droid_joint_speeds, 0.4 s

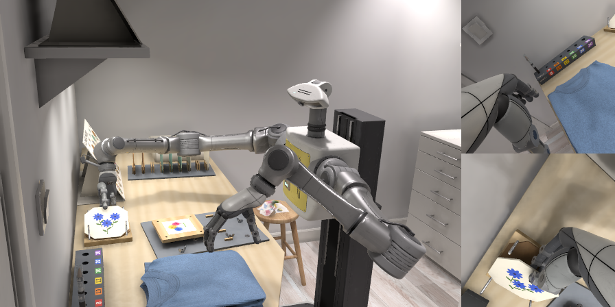R joints 73 39 -50 56 102 -85 118, 797 -151 74, -2 93 -36, 0 -36 -93, 0, tips 17 42 134, 26 56 136, 7 57 135, -11 47 60. L joints 11 84 23 130 82 -92 40, 490 464 229, 0 0 -100, -100 0 0, 104, tips 9 10 133, 25 -112 135, 7 -113 135, -11 -113 131. Torso joints 576. Base. Camera 776 1434 772, -26 -92 -30, -96 26 2

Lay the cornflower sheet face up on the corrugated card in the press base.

[-0.03, -0.01, 0.00, 0.00, -0.01, 0.02, -0.02, 0.99, 0.007, -0.031, 0.010, 0.003, 0.018, 0.007, 0.001, 0.012, 0.003, 0.000, 0.000, 0.000, 0.00, 0.00, 0.00, 0.00, 0.00, 0.00, 0.00, 0.00, 0.000, 0.000, 0.000, 0.000, 0.000, 0.000, 0.000, 0.000, 0.000, 0.000, 0.000, 0.000, 0.000, 0.000, 0.000, 0.000]
